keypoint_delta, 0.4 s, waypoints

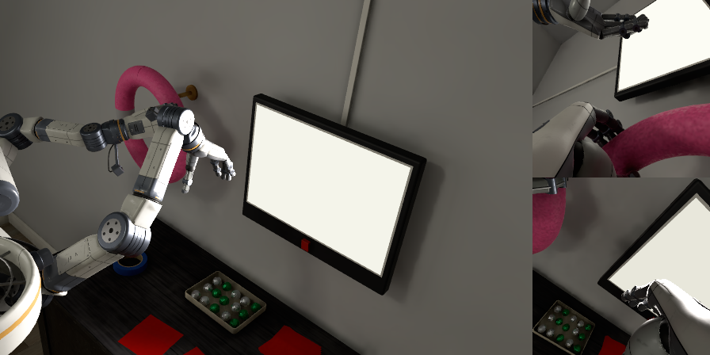R -93 616 1050, 0 100 0, 65 0 76, 96, tips 15 -12 123, 21 106 124, 4 106 125, -13 107 122, -28 104 102. L -196 559 1266, 64 0 77, -70 42 58, 44, tips 16 -19 124, 21 -78 126, 4 -78 125, -12 -77 121, -28 -75 109. Camera 1116, 5 49 87, 99 -10 0

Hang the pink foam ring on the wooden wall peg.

R500500500 L523498531511494491489507509t498482496i500510499m500506499r500502500l500500500
